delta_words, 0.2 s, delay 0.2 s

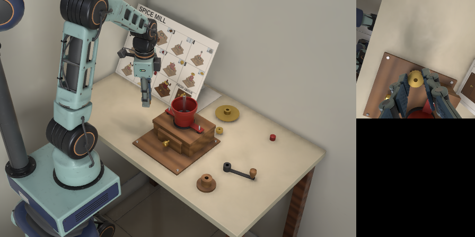R -105 1090 1355, 0 100 0, 11 0 99, 25. Base. Camera 1240, 0 66 75, 100 0 0

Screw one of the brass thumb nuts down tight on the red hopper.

R right 67 up 41 away 9 cw 13 close 25
